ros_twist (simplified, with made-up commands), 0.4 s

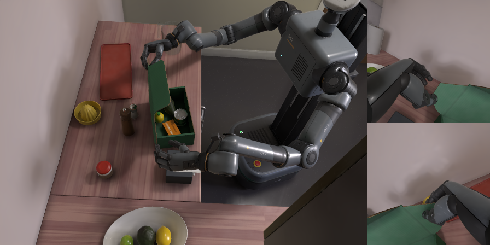R 731 -142 195, 52 78 -35, 83 -55 0, 0, tips 17 37 123, 24 52 123, 6 53 125, -13 57 120. L 775 239 199, 29 -86 -42, -96 -26 -12, 34, tips 17 -21 124, 26 -72 124, 6 -72 124, -15 -72 121. Base. Camera 924 726 1135, -22 -50 -84, -95 32 5

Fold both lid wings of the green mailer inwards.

right_twist: {linear: {x: 0.000, y: 0.000, z: 0.000}, angular: {x: 0.00, y: 0.00, z: 0.00}}
right_gripper: {position: 0.000}
right_thumb: {thumb_x: 0.000, thumb_y: 0.000, thumb_z: 0.000}
right_index: {index_x: 0.000, index_y: 0.000, index_z: 0.000}
right_middle: {middle_x: 0.000, middle_y: 0.000, middle_z: 0.000}
right_ring: {ring_x: 0.000, ring_y: 0.000, ring_z: 0.000}
left_twist: {linear: {x: 0.051, y: -0.014, z: -0.002}, angular: {x: -0.25, y: 0.22, z: -0.09}}
left_gripper: {position: 0.034}
left_thumb: {thumb_x: 0.000, thumb_y: 0.000, thumb_z: 0.000}
left_index: {index_x: 0.000, index_y: 0.000, index_z: 0.000}
left_middle: {middle_x: 0.000, middle_y: 0.000, middle_z: 0.000}
left_ring: {ring_x: 0.000, ring_y: 0.000, ring_z: 0.000}
cmd_vel: {linear: {x: 0.000, y: 0.000}, angular: {z: 0.000}}
